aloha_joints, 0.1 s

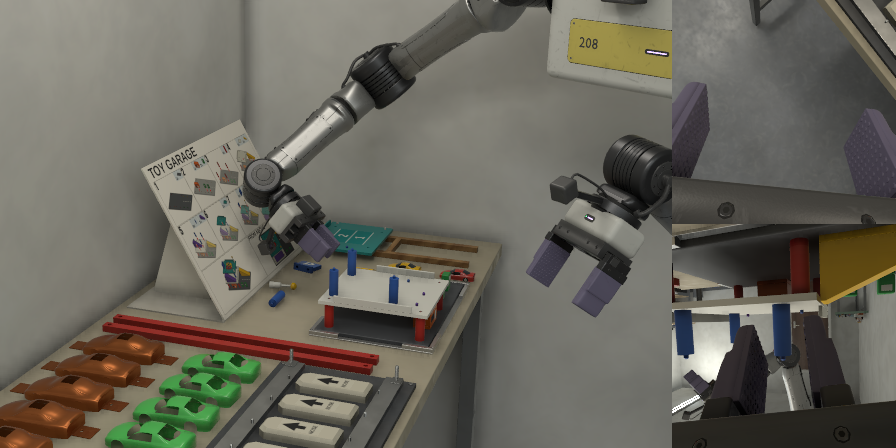R joints 4 57 -30 72 113 -86 47, 313 -439 98, -24 77 -59, -92 -38 -11, 28. L joints 5 6 -5 125 14 -95 -8, 466 197 262, 54 -19 -82, -34 -94 0, 94. Torso joints 582. Base. Camera 1451 893 724, -62 -72 -31, -76 65 2
[0.089, 0.111, -0.088, 2.183, 0.247, -1.653, -0.134, 1.00, 0.071, 1.001, -0.519, 1.251, 1.971, -1.494, 0.825, 0.30, 0.582, 0.000, 0.000, 0.000]

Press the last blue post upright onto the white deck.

[0.089, 0.111, -0.087, 2.183, 0.248, -1.654, -0.135, 1.00, 0.217, 0.968, -0.624, 1.222, 1.753, -1.583, 0.687, 0.30, 0.582, 0.000, 0.000, 0.000]
